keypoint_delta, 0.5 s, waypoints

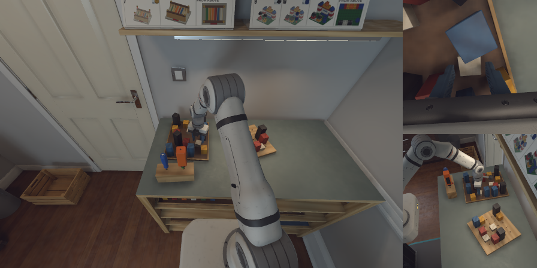R -18 702 623, 0 100 0, 94 0 -34, 47. Base. Camera 755, 0 72 69, 100 0 0

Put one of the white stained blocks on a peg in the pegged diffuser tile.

R500521500500500500500500500 B501500500
